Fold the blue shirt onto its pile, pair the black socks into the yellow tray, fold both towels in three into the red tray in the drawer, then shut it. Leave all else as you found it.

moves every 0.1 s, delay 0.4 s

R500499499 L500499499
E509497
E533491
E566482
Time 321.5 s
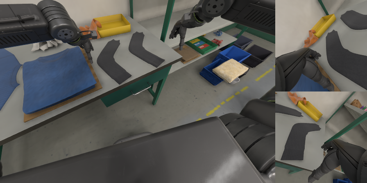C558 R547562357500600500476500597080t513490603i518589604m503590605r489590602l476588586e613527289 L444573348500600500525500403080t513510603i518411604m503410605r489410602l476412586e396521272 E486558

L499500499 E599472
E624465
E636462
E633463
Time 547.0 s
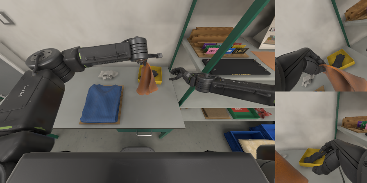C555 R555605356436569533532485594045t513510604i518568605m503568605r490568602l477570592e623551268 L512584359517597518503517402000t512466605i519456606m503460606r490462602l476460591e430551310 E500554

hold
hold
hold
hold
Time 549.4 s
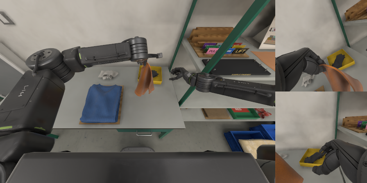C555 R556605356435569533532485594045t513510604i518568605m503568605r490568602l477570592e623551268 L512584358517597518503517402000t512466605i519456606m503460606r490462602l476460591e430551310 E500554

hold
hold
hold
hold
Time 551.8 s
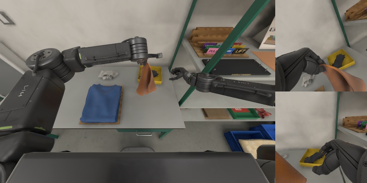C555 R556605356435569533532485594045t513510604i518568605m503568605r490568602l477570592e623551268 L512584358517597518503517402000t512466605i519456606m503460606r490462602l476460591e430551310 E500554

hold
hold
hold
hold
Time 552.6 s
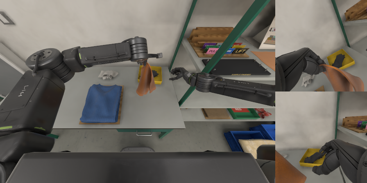C555 R556605356435569533532485594045t513510604i518568605m503568605r490568602l477570592e623551268 L512584358517597518503517402000t512466605i519456606m503460606r490462602l476460591e430551310 E500554

hold
hold
hold
hold
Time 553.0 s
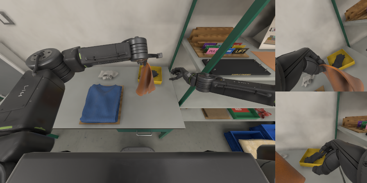C555 R556605356435569533532485594045t513510604i518568605m503568605r490568602l477570592e623551268 L512584358517597518503517402000t512466605i519456606m503460606r490462602l476460591e430551310 E500554

hold
hold
hold
hold
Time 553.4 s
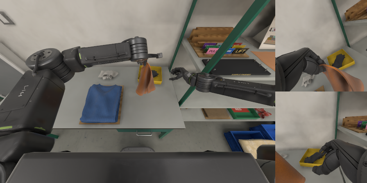C555 R556605356435569533532485594045t513510604i518568605m503568605r490568602l477570592e623551268 L512584358517597518503517402000t512466605i519456606m503460606r490462602l476460591e430551310 E500554

hold
hold
hold
hold
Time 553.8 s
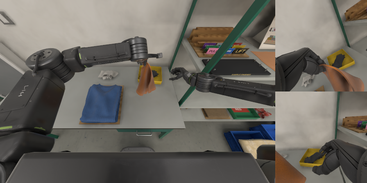C555 R556605356435569533532485594045t513510604i518568605m503568605r490568602l477570592e623551268 L512584358517597518503517402000t512466605i519456606m503460606r490462602l476460591e430551310 E500554

hold
hold
hold
hold
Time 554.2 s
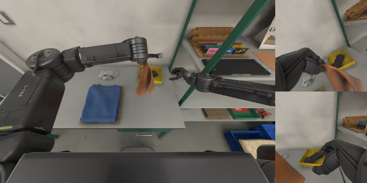C555 R556605356435569533532485594045t513510604i518568605m503568605r490568602l477570592e623551268 L512584358517597518503517402000t512466605i519456606m503460606r490462602l476460591e430551310 E500554

hold
hold
hold
hold
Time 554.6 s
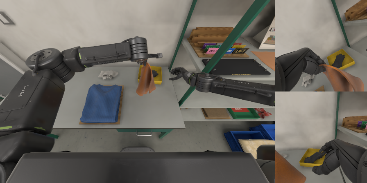C555 R556605356435569533532485594045t513510604i518568605m503568605r490568602l477570592e623551268 L512584358517597518503517402000t512466605i519456606m503460606r490462602l476460591e430551310 E500554

hold
hold
hold
hold
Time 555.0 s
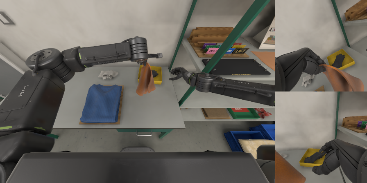C555 R556605356435569533532485594045t513510604i518568605m503568605r490568602l477570592e623551268 L512584358517597518503517402000t512466605i519456606m503460606r490462602l476460591e430551310 E500554

hold
hold
hold
hold
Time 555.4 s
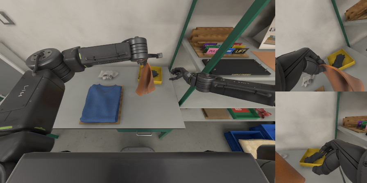C555 R556605356435569533532485594045t513510604i518568605m503568605r490568602l477570592e623551268 L512584358517597518503517402000t512466605i519456606m503460606r490462602l476460591e430551310 E500554

hold
hold
hold
hold
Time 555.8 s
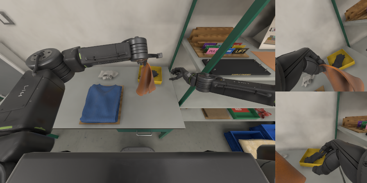C555 R556605356435569533532485594045t513510604i518568605m503568605r490568602l477570592e623551268 L512584358517597518503517402000t512466605i519456606m503460606r490462602l476460591e430551310 E500554

hold
hold
R498502494501503501500t500501500r500498500l500497500
R498505489502507503500t500507500i500496500m500498500
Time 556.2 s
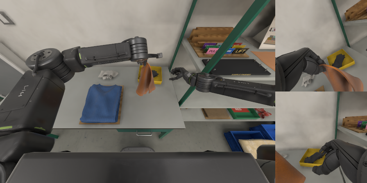C555 R556605356435569533532485594045t513510604i518568605m503568605r490568602l477570592e623551268 L512584358517597518503517402000t512466605i519456606m503460606r490462602l476460591e430551310 E500554

R497508482504512505500t500502500i500498500
R496510477506516507500t500507500i500496500e501516495
R493511474507519508500t500499500i500499500m500499500e499518499
R491511474507520509500
R489511476507520509500i500501500
R488512477507519509500e490528511
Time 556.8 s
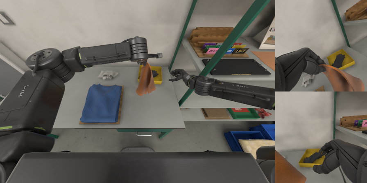C555 R555607353436566538538485591039t513514604i518566605m503567605r490567602l477568592e624554266 L512584358517597518503517402000t512466605i519456606m503460606r490462602l476460591e430551310 E500554

R486512478507519509500e486536512
R485512479507519509500e483539513
R486510482506517508500e482543507
R484509485505514507500e482553494
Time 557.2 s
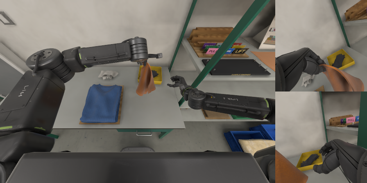C555 R553611346441557557559483579039t512514604i518565605m503566605r490566602l477568592e623560266 L512584359517597518503517402000t512466605i519456606m503460606r490462602l476460591e430551310 E500554

R485508488505513507500e480569472
R485509488505514507500e469586451
R488511487505517507500e455591439
R487513485506519507500e440586437
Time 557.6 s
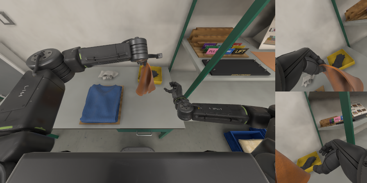C555 R549615340449546573576484563040t512513604i518566605m503566605r490566602l477568592e618573270 L512584359517597518503517402000t512466605i519456606m503460606r490462602l476460591e430551310 E500554

R483514484506521508500e428575442
R477514485507521508500e419562450
R472514487507521508500e414548459
R469513490506520508500e415535469
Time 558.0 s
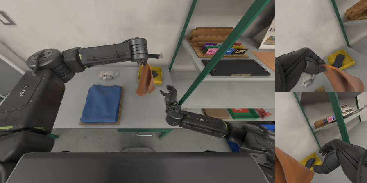C555 R544617337456539581584487552040t512513604i518566605m503566605r490566602l477568592e609598258 L512584358517597518503517402000t512466605i519456606m503460606r490462602l476460591e430551310 E500554

R468513494506518508500e420523478
R471511500505513506500e433514487
R477508507e448507494
R485505509e466504498
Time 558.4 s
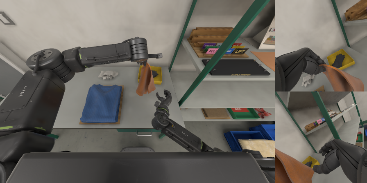C555 R538621332476528593596494527040t512513604i518566605m503566605r490566602l477568592e584621240 L512584359517597518503517402000t512466605i519456606m503460606r490462602l476460591e430551311 E500554

R492502506e482501500
Re493501501
hold
hold
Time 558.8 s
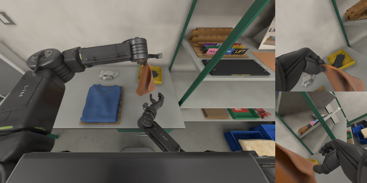C555 R530625332489522597599499511040t512513604i518566605m503566605r490566602l477568592e561627234 L512584359517597518503517402000t512466605i519456606m503460606r490462602l476460591e431551311 E500554

hold
hold
hold
R501500500
